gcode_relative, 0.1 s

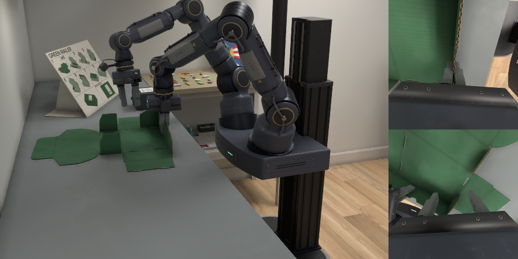R 505 -104 110, -7 17 -98, 50 -85 -19, 67. L 413 34 42, 1 0 -100, -100 8 -1, 3. Base. Camera 729 1421 530, -28 -90 -33, -95 30 -2

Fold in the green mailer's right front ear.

T1 G91 G1 X10.7 Y-2.6 Z-0.7 A-0.7 B-0.5 C6.4 S76.8
T2 G91 G1 X0.0 Y0.0 Z0.0 A0.0 B0.0 C0.0 S3.3
